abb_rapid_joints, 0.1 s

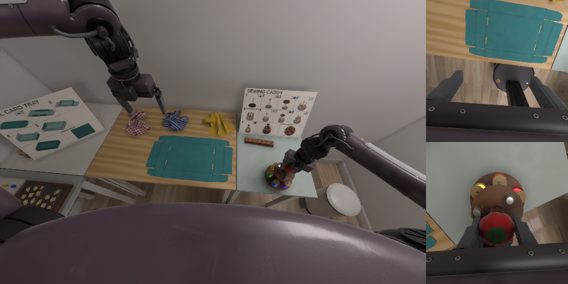R joints 28 67 -48 101 -75 -24 138, 392 -353 165, 2 0 -100, -44 -90 -1, 50. L joints 139 45 -131 108 -77 30 145, 462 248 463, 0 0 -100, 0 -100 0, 110. Torso joints 876. Base. Camera 124 3 822, 52 3 -85, 5 -100 0
T_ROB_R: MoveAbsJ [27.6,66.7,-48.1,100.7,-74.6,-24.0,137.8], vmax, fine, tool0;
T_ROB_R: g_MoveTo 50.2;
T_ROB_L: MoveAbsJ [138.8,44.9,-131.1,108.5,-76.6,29.6,145.0], vmax, fine, tool0;
T_ROB_L: g_MoveTo 110.0;
Set_torso [876.2];
Set_base [0.0,0.0,0.0];

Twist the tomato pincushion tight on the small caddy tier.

T_ROB_R: MoveAbsJ [26.2,65.8,-45.8,100.5,-75.9,-25.1,159.0], vmax, fine, tool0;
T_ROB_R: g_MoveTo 60.2;
Set_base [0.0,-0.1,0.0];
